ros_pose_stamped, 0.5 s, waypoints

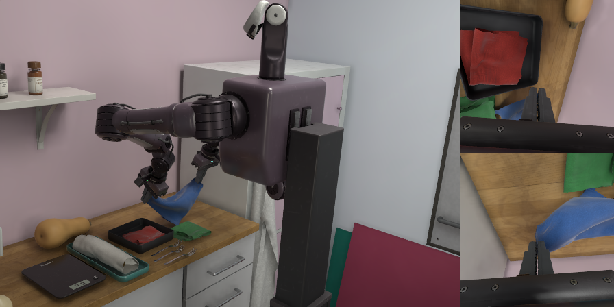R 548 -261 1046, 37 -1 -93, 1 100 -1, 2. L 561 8 1029, 53 -10 -84, 84 2 53, 2. Base. Camera -739 1156 1708, 60 -75 -27, -77 -64 6
right_pose: {position: {x: 0.5476, y: -0.2610, z: 1.0459}, orientation: {x: 0.003, y: 0.982, z: -0.003, w: 0.191}}
right_gripper: {position: 0.0021}
left_pose: {position: {x: 0.5611, y: 0.0081, z: 1.0290}, orientation: {x: 0.680, y: 0.676, z: 0.160, w: 0.234}}
left_gripper: {position: 0.0018}
base: {forward: 0.0000, left: 0.0000, turn_left: 0.000}

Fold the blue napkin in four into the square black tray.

right_pose: {position: {x: 0.5533, y: -0.2609, z: 1.0324}, orientation: {x: 0.003, y: 0.981, z: -0.003, w: 0.192}}
right_gripper: {position: 0.0030}
left_pose: {position: {x: 0.5664, y: 0.0077, z: 1.0157}, orientation: {x: 0.680, y: 0.676, z: 0.160, w: 0.234}}
left_gripper: {position: 0.0026}
